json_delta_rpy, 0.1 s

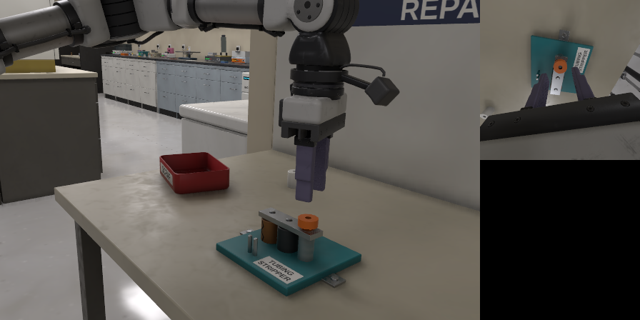R 589 -422 117, 1 0 -100, -99 -13 -1, 40. Camera 112 -655 292, 78 57 -26, 60 -80 2

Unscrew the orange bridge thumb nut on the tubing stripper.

{"arm": {"position": {"x": -0.2, "y": 0.4, "z": -4.1}}}
